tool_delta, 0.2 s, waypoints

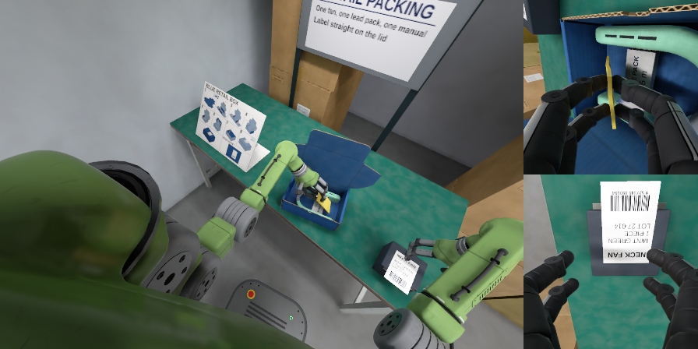R 516 652 122, 0 100 0, -75 0 66, 79, tips 18 -48 147, 18 48 147, -18 47 147, -18 -48 147. L 243 701 390, 62 72 -30, -65 69 32, 0, tips 19 6 146, 18 -10 147, -18 -6 145, -18 11 145. Base. Camera 791, 0 81 58, 100 0 0

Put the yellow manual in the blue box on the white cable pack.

R500500500500500500501t500500500i500500500m500500500r500500500 L500514515498500500500t500495498i500508497m500504498r500497499 B500500500
